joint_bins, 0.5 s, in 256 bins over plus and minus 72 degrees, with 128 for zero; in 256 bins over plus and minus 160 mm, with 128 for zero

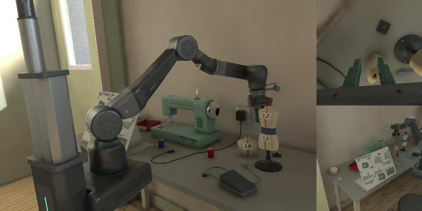R joints 30 62 42 -1 72 21, 636 -418 158, 4 -5 -100, -78 -63 0, 30. Torso joints 471. Base. Camera -598 -737 524, 79 57 -21, 57 -82 -8

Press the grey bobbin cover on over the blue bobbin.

133 144 111 126 129 158 70 128 128 128 128
